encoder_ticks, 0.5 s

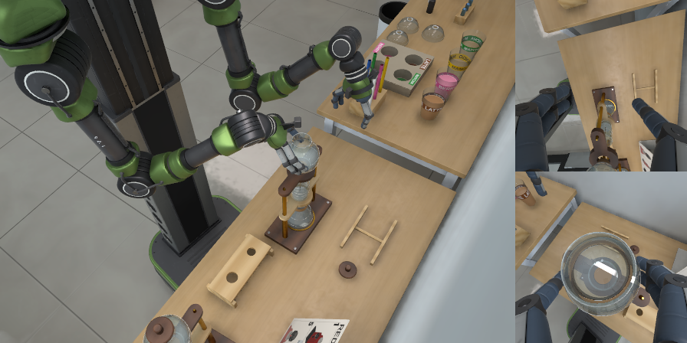R joints -46 3 121 -142 86 -89, 386 181 375, 44 39 -81, 67 -74 0, 92, tips 0 -54 146, 12 54 147, -12 56 147. L joints 34 0 132 21 -103 148, 396 404 369, -9 5 -99, 99 -13 -9, 90, tips 0 54 146, 12 -53 147, -12 -53 146. Torso joints 749. Base. Camera 854 -381 1286, -45 39 -80, 71 70 -6
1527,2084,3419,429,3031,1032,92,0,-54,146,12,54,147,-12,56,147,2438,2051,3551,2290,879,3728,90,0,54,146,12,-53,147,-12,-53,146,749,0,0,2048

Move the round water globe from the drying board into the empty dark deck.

1527,2068,3398,431,3002,1009,77,0,-27,144,12,31,146,-12,31,147,2437,2051,3550,2290,879,3728,90,0,54,146,12,-53,147,-12,-52,147,749,0,0,2048
